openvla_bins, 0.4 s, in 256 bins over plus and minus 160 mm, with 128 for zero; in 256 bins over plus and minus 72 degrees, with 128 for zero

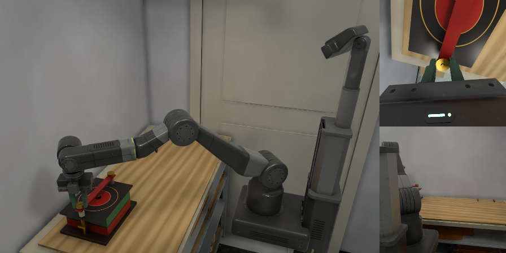R -393 277 1117, -1 90 43, 100 -3 7, 27. Base. Camera 896, 0 -90 -43

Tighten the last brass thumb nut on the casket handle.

128 128 128 128 175 151 41 128 128 128
